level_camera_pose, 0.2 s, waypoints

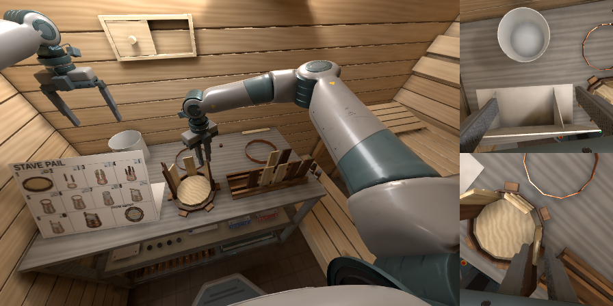R -106 486 442, 0 100 0, 72 0 70, 26. L -483 310 484, 0 100 0, 97 0 24, 128. Base. Camera 1508, 0 71 71, 100 0 0
R474621360500600500572500570026 L379577371500600500597500524128 B500500500

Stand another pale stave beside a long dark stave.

R474614364500600500571500570026
